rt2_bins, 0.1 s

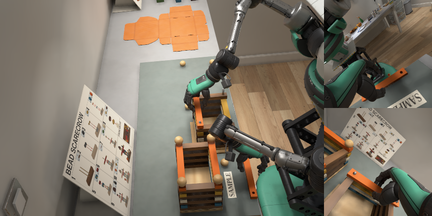R 546 7 998, 3 1 -100, 100 0 3, 17, tips 15 31 124, 24 62 125, 7 62 125, -10 40 63, -20 35 60. L 390 243 905, 0 2 -100, 100 -5 -1, 43, tips 15 -18 124, 24 -77 125, 6 -76 125, -10 -40 66, -21 -39 59. Base. Camera 624 978 1886, 4 -74 -67, -100 3 -10

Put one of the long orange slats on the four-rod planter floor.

0 128 128 127 128 129 128 249 128 128 128 128 128 128 128 128 128 128 128 128 128 128 128 128 128 128 128 128 128 141 128 128 128 128 128 128 128 128 128 128 128 128 128 128 128 128 128 128
